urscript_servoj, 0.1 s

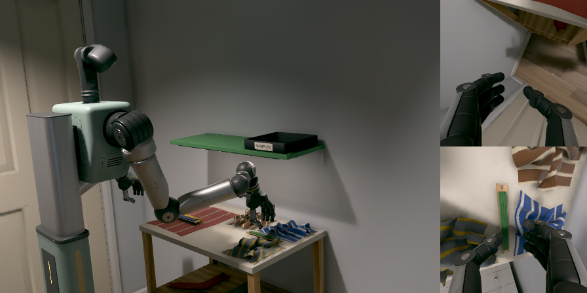R joints 18 -8 37 102 -57 -100 14, 556 -357 69, 32 -4 -95, 95 10 31, 33, tips 0 -26 144, 23 24 146, 0 24 146, -23 24 146. L joints -27 -4 18 141 -22 -82 25, 389 325 94, 50 17 -85, -80 -28 -53, 32, tips 0 26 144, 23 -24 147, 0 -23 146, -23 -24 147. Torso joints 766. Base. Camera -725 -1553 701, 66 73 -18, 74 -67 -6
servoj([0.3215, -0.1465, 0.6409, 1.7850, -0.9946, -1.7507, 0.2403]) # right
rq_move(189) # right
set_thumb([0.000, -0.026, 0.144]) # right
set_index([0.023, 0.024, 0.146]) # right
set_middle([0.000, 0.024, 0.146]) # right
set_ring([-0.023, 0.024, 0.146]) # right
servoj([-0.4671, -0.0732, 0.3086, 2.4632, -0.3816, -1.4278, 0.4447]) # left
rq_move(191) # left
set_thumb([0.000, 0.026, 0.144]) # left
set_index([0.023, -0.024, 0.147]) # left
set_middle([0.000, -0.023, 0.146]) # left
set_ring([-0.023, -0.024, 0.147]) # left
set_torso([0.766])
set_base([0.000, 0.000, 0.0000])

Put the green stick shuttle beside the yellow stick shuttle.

servoj([0.3429, -0.1367, 0.6322, 1.7490, -0.9754, -1.7943, 0.2466]) # right
servoj([-0.4680, -0.0743, 0.3091, 2.4641, -0.3816, -1.4274, 0.4437]) # left
set_thumb([0.000, 0.026, 0.145]) # left
set_index([0.023, -0.025, 0.147]) # left
set_base([0.000, 0.000, 0.0002])
